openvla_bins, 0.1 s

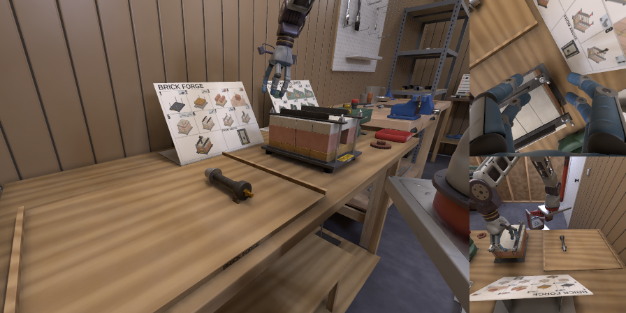R 140 -241 801, -21 93 30, -21 -34 92, 69, tips 18 -46 147, 18 39 147, -18 38 147, -18 -38 147. Base. Camera 1096, -1 -94 -34

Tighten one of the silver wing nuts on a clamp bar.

128 129 127 132 105 116 102 128 130 128 128 125 128 128 125 128 128 131 128 128 128 128
